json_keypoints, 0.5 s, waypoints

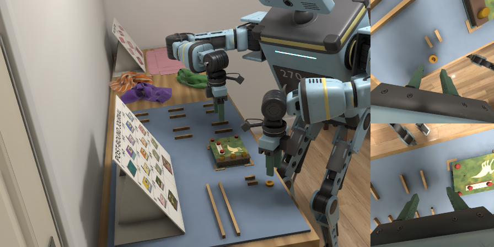R 409 -170 103, 1 1 -100, 57 82 1, 69. L 550 183 75, 1 0 -100, -98 -20 -1, 41. Base. Camera 1410 803 763, -58 -68 -44, -73 68 -9
{"right": {"points": [408.2, -170.9, 222.7, 383.6, -206.5, 102.2, 434.5, -133.1, 103.2]}, "left": {"points": [549.6, 182.5, 195.4, 520.7, 176.6, 75.2, 580.1, 188.6, 75.6]}, "base": [0.0, 0.0, 0.000]}

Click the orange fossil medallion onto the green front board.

{"right": {"points": [393.9, -271.9, 224.0, 365.6, -312.5, 103.9, 422.4, -230.7, 104.1]}, "left": {"points": [550.3, 173.5, 186.3, 521.0, 180.7, 66.3, 580.0, 167.7, 66.3]}, "base": [0.1, 0.2, 0.000]}
